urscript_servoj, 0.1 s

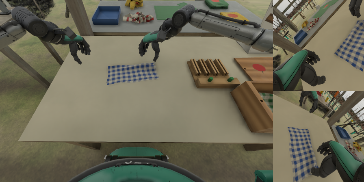R joints 92 40 -87 91 86 -53 -3, 573 -61 109, 1 -1 -100, 60 80 0, 59, tips 15 10 124, 21 84 125, 4 84 125, -13 84 122, -28 87 110. L joints 70 65 -60 106 66 -63 24, 558 259 116, 0 0 -100, -96 27 1, 55, tips 15 -12 124, 21 -82 125, 4 -82 125, -13 -82 122, -28 -84 109. Torso joints 234. Base. Head 0 49. Camera 135 0 452, 55 0 -83, 0 -100 0
servoj([1.6072, 0.7017, -1.5133, 1.5906, 1.5090, -0.9216, -0.0476]) # right
rq_move(99) # right
set_thumb([0.015, 0.010, 0.124]) # right
set_index([0.021, 0.084, 0.125]) # right
set_middle([0.004, 0.084, 0.125]) # right
set_ring([-0.013, 0.084, 0.122]) # right
set_little([-0.028, 0.087, 0.110]) # right
servoj([1.2271, 1.1374, -1.0551, 1.8508, 1.1485, -1.1028, 0.4252]) # left
rq_move(110) # left
set_thumb([0.015, -0.012, 0.124]) # left
set_index([0.021, -0.082, 0.125]) # left
set_middle([0.004, -0.082, 0.125]) # left
set_ring([-0.013, -0.082, 0.122]) # left
set_little([-0.028, -0.084, 0.109]) # left
set_torso([0.234])
set_base([0.000, 0.000, 0.0000])
set_head([-0.0007, 0.8486])

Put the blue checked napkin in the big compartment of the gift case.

servoj([1.5759, 0.6441, -1.4765, 1.5189, 1.6182, -0.9492, -0.2731]) # right
rq_move(95) # right
set_middle([0.004, 0.085, 0.125]) # right
servoj([1.2189, 1.1748, -1.0442, 1.8682, 1.1809, -1.0916, 0.3962]) # left
rq_move(105) # left
set_thumb([0.015, -0.011, 0.124]) # left
set_middle([0.004, -0.083, 0.125]) # left
set_little([-0.028, -0.085, 0.109]) # left
set_base([0.000, 0.000, 0.0002])
